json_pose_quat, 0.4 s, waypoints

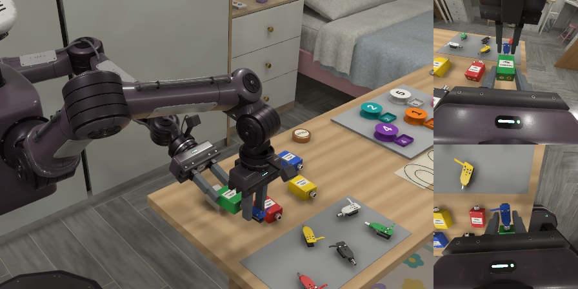R 390 -509 86, 0 1 -100, -100 -9 0, 29. L 381 -418 87, 8 -92 -38, -100 -9 0, 39. Camera -225 -1129 803, 54 65 -54, 77 -64 0
{"right": {"position": [0.390, -0.509, 0.086], "rotation": [0.004, -0.739, 0.674, 0.002], "gripper": 0.029}, "left": {"position": [0.381, -0.418, 0.087], "rotation": [0.376, 0.614, -0.559, 0.411], "gripper": 0.039}}

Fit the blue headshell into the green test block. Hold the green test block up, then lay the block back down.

{"right": {"position": [0.385, -0.516, 0.082], "rotation": [0.052, -0.747, 0.660, -0.052]}, "left": {"position": [0.381, -0.429, 0.067], "rotation": [0.378, 0.610, -0.562, 0.412], "gripper": 0.000}}
